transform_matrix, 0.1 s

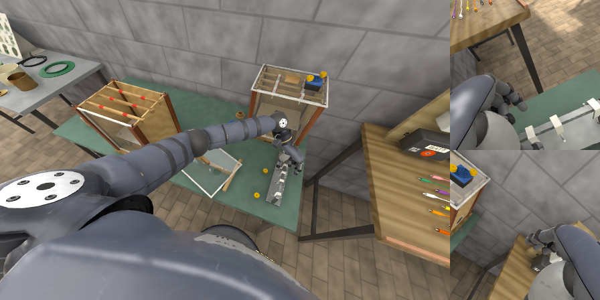R 497 -356 1274, 0 0 -100, 100 0 0, 96, tips 15 -12 123, 21 106 124, 4 106 125, -13 107 122, -28 104 102. L 472 -119 835, -31 1 -95, 4 100 -1, 29, tips 15 -16 125, 15 -77 125, 6 -44 74, -10 -40 66, -21 -39 59. Base. Head 21 56. Camera 116 25 1419, 52 20 -83, 36 -93 0
right matrix: 0.000 1.000 0.000 0.497 1.000 0.000 0.001 -0.356 0.001 0.000 -1.000 1.274; gripper: 0.096; thumb: 0.015 -0.012 0.123; index: 0.021 0.106 0.124; middle: 0.004 0.106 0.125; ring: -0.013 0.107 0.122; little: -0.028 0.104 0.102
left matrix: -0.949 0.042 -0.311 0.472 0.042 0.999 0.007 -0.119 0.311 -0.006 -0.950 0.835; gripper: 0.029; thumb: 0.015 -0.016 0.125; index: 0.015 -0.077 0.125; middle: 0.006 -0.044 0.074; ring: -0.010 -0.040 0.066; little: -0.021 -0.039 0.059
base: 0.000 0.000 0.000
head: 0.365 0.985

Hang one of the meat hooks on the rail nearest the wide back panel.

right matrix: 0.000 1.000 0.000 0.496 1.000 0.000 0.001 -0.355 0.001 0.000 -1.000 1.274
left matrix: -0.950 0.041 -0.311 0.466 0.042 0.999 0.005 -0.119 0.311 -0.008 -0.951 0.829; index: 0.016 -0.077 0.126; little: -0.021 -0.039 0.060
head: 0.363 0.984
